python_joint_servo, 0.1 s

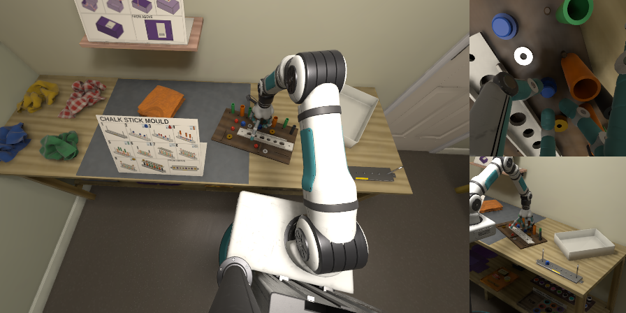R joints -19 56 86 0 38 105, 626 190 54, 0 0 -100, 7 -100 0, 29, tips 0 -23 147, 113 -36 129, 13 18 146, -13 18 146, -113 -36 129. Torso joints 770. Base. Head 12 64. Camera 4 201 895, 43 9 -90, 21 -98 0
arm.servo_j([-0.324, 0.979, 1.499, -0.005, 0.660, 1.827])
arm.gripper.move(0.029)
arm.move_thumb(0.000, -0.023, 0.147)
arm.move_index(0.113, -0.036, 0.129)
arm.move_middle(0.013, 0.018, 0.146)
arm.move_ring(-0.013, 0.018, 0.146)
arm.move_little(-0.113, -0.036, 0.129)
torso.move(0.770)
base.move(0.000, 0.000, 0.000)
head.move(0.208, 1.118)

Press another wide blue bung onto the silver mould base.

arm.servo_j([-0.324, 0.979, 1.502, -0.005, 0.654, 1.827])
arm.move_thumb(0.000, -0.024, 0.146)
arm.move_middle(0.014, 0.019, 0.146)
arm.move_little(-0.112, -0.036, 0.129)
head.move(0.207, 1.118)
